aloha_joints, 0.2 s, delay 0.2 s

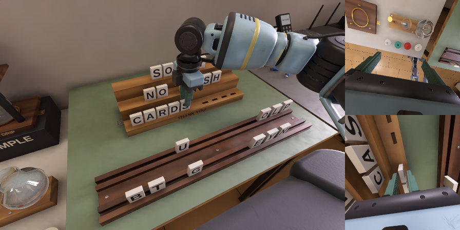R joints 121 43 -89 92 92 -92 -40, 556 -243 936, 1 1 -100, -100 1 -1, 24. L joints 13 119 35 111 122 -95 35, 403 381 1117, 0 0 -100, 0 -100 0, 110. Torso joints 387. Base. Head -24 46. Camera 195 -33 1291, 63 -28 -72, -41 -91 0
[0.229, 2.079, 0.613, 1.930, 2.136, -1.658, 0.609, 1.00, 2.105, 0.750, -1.550, 1.608, 1.601, -1.609, -0.703, 0.22, 0.387, 0.000, 0.000, 0.000, -0.420, 0.804]

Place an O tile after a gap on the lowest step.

[0.231, 2.078, 0.613, 1.929, 2.136, -1.660, 0.607, 1.00, 2.173, 0.966, -1.546, 1.768, 1.652, -1.661, -0.755, 0.22, 0.387, 0.000, 0.000, 0.000, -0.420, 0.804]
